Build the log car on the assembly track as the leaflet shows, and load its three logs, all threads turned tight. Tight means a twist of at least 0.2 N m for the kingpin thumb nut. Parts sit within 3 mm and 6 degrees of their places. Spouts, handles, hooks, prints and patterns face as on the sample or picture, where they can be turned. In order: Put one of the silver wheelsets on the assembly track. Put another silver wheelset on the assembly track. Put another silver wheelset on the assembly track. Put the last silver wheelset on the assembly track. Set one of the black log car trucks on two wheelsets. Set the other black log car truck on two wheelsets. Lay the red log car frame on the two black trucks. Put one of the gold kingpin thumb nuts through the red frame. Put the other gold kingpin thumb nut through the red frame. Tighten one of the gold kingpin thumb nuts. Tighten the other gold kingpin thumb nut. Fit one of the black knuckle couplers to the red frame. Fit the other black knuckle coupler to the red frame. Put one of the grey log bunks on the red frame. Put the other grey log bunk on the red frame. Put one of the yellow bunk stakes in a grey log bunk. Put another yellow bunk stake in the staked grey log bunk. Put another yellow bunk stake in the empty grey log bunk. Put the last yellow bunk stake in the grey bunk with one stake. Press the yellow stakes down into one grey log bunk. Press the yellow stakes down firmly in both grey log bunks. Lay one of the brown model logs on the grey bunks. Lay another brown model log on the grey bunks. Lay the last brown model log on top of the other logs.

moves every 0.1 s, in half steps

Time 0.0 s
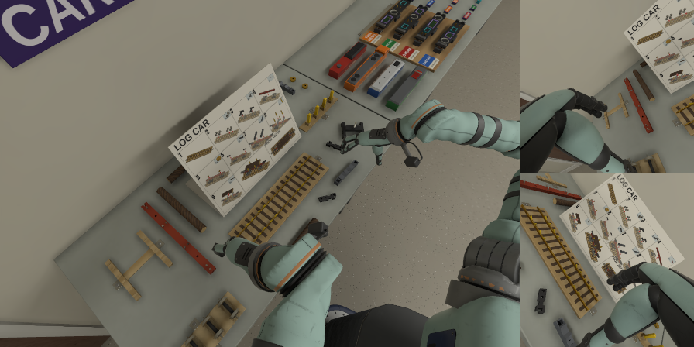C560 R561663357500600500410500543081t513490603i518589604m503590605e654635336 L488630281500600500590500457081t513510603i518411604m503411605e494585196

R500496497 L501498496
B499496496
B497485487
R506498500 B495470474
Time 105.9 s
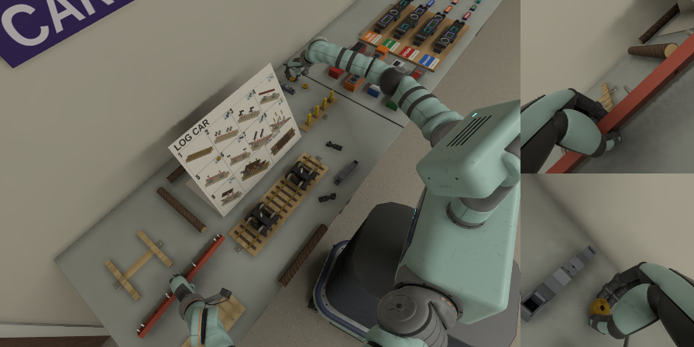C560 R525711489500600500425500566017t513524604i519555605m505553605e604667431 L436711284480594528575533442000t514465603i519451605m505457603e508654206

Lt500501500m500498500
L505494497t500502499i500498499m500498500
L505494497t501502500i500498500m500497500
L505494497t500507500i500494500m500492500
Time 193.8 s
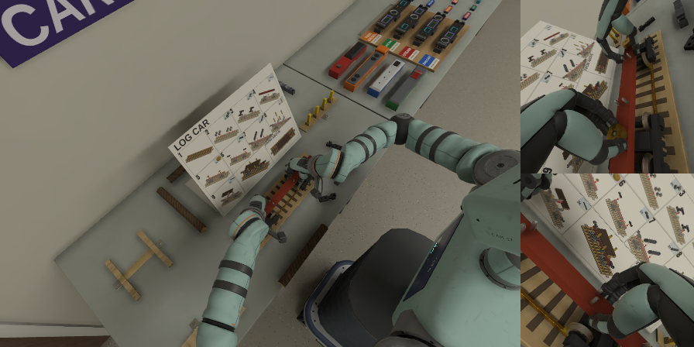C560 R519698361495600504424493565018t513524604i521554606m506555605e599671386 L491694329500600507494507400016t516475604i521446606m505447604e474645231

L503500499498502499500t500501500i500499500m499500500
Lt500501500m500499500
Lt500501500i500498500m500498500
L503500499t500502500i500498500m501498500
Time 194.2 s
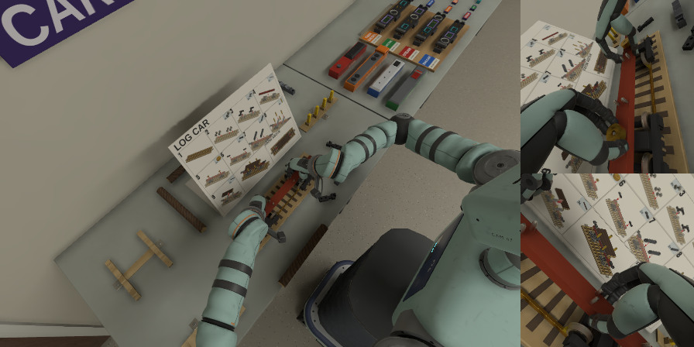C560 R519698361495600504424493565018t513524604i521554606m506555605e600671386 L491694328501600507493507400020t516477604i521443606m505445605e474645231

Lt500504500i500495500m500495500
Lt498508500i500494499m500492500
Lt497509500m500493500
Lt496509501i499498500m500497501
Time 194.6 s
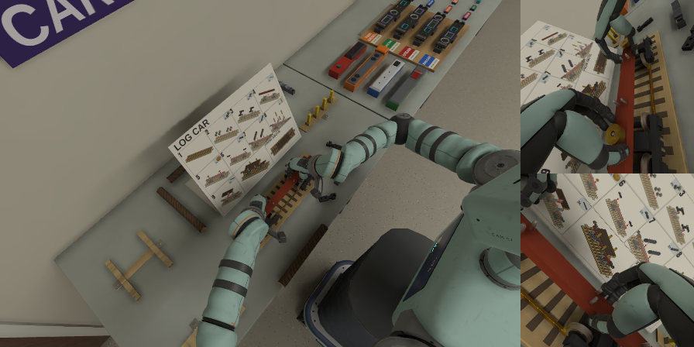C560 R519698361495600504424493565018t513524604i521554606m506555605e600671386 L491694328501600506493507400031t515481604i521438605m505438605e474645231

Lt496507500
L500498500502500501500t497505500
L500496500502498501500t497503501
L500494500502472501500t498502501
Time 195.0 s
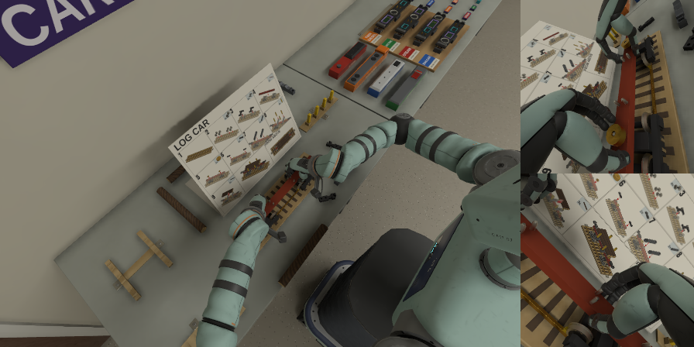C560 R519698361495600504424493565018t513524604i521554606m506555605e600671386 L491694329500600507497507400037t511488604i520438606m505438606e474645231

L500494500504440500500t500500501i500502500m500502500
L503496499503418499500t502492500i500508500m500508500
L504498500500412500500t502486500i500511500m500506500
L504498500498440499500t502486500i500506500m500506500
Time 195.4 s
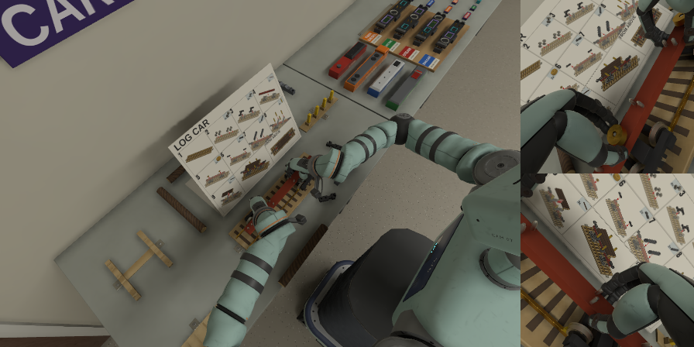C560 R519698361495600504424493565018t513524604i521554606m506555605e600671386 L491693329497600507551508415022t512479605i520445606m505444606e475647236

L503498499498476499500t501494500i500505500m500505500
Lt501497499i499504499m500502499
L501500498t502487495i498510497m500506497
Lt503477491i498514495m500510495
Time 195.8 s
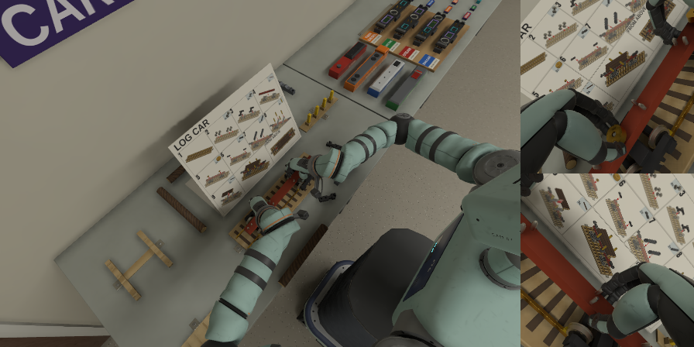C560 R519698361495600504424493565018t514524604i521554606m506555605e600671386 L491694328497600506556507417017t512477604i520446606m505447605e475647238

hold
Ri496483494m499488496 Lt504476491i498515495m500510496
L503496499499502502500t504482494i497512496m499508497
L500498500499522502500t504485495i497511496m499506497
L500498500502548501500t503486495i497510496
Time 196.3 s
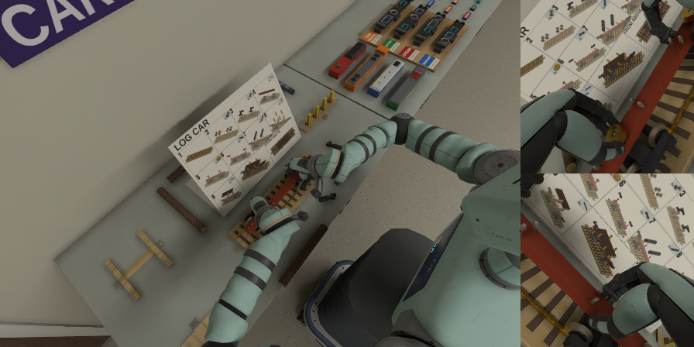C560 R519698361495600504424493565018t513524604i519555606m505555605e599671386 L491694328496600506550507414016t512476604i520447606m505448605e475647237

L500498500502558501500m500505498
L500500500500558500500t501482494i498512496m500505498
L500500500498556499500t500478492i498515495m500507497
L503500499498554499500t499474489i498518493m500508496
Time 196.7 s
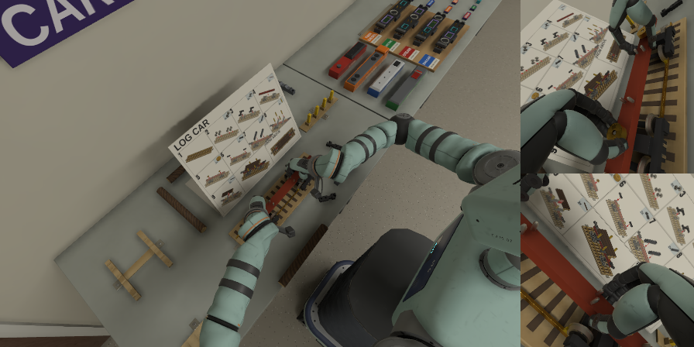C560 R519698360495600504424493565018t513524604i519555606m505555605e600671386 L491694328499600507509507401015t517475604i519445606m505450604e474645231

L503500499500536500500t497474490m500508497
L503500499500514500500i499519493m500507497
Lt495475490
Lt494477490i499516494m500506497
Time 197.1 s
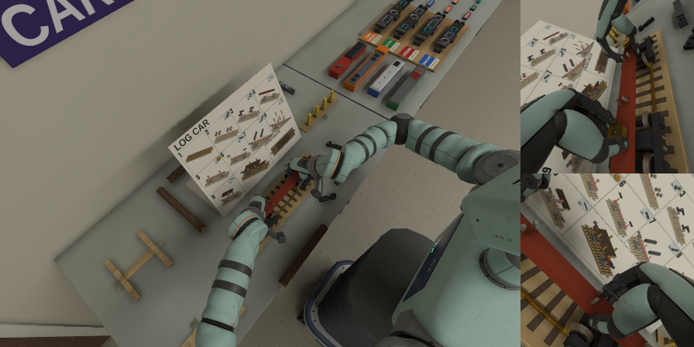C560 R519698361495600504424493565018t513524604i519555606m505555605e600671386 L491694328501600507494507400014t518474604i520445606m504450604e474644231

Lt495481493i499514496m500504498
L504500500500498500500t497492498i499506499m500502500
L504498500500492500500t501500500i499500500m500499500
L504496500499484502500t501501500i500499500
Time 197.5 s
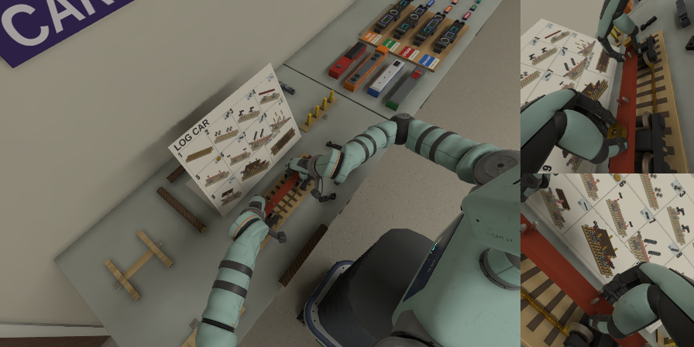C560 R519698361495600504424493565018t513524604i519555606m505555605e600671386 L491694328501600507497507400016t518476604i519444606m504450604e474644231

L504494500499480502500t500501500i500499500m500498500
L502490501500480491500t500502500i500498500m500498500
L502484501500482479500t500504500i500496500m500495500
L500482500501484471500t497510500i500491499m500488500
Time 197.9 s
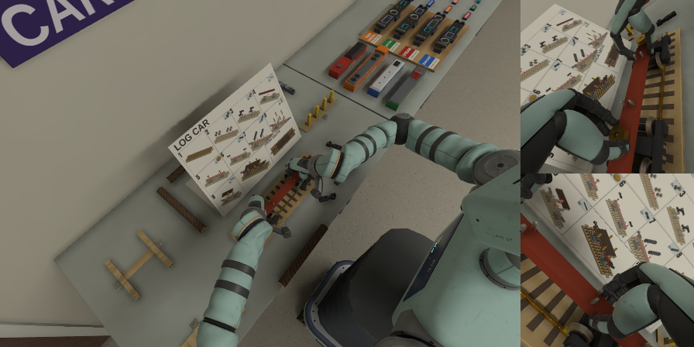C560 R519698361495600504424493565018t513524604i519555606m505555605e600671386 L491692328507599507512506401022t518479604i519441606m504446604e474644230

L498482499503486468500t496515500i501487499m501483501
L498488499502492479500t496517500i501484499m501481501
L500494500t497518500i501483500m501481501
Lt498518499i500485500m500482500
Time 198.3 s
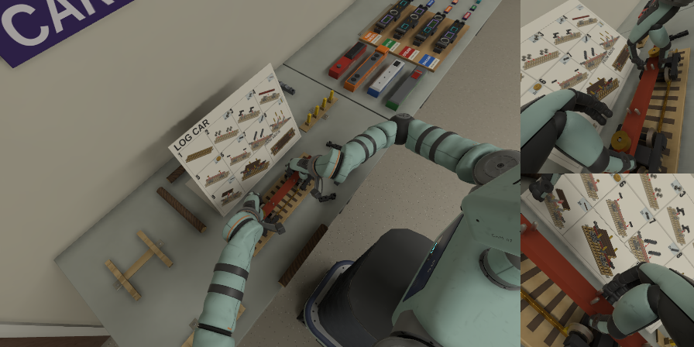C560 R519698360495600504424493565018t513524604i519555606m505555605e600671386 L491690328522597510519505402054t514494605i520427605m505428606e474643229

Lt499514499i500490500m500485500
Li500494499
Lt500503499i500496499
hold
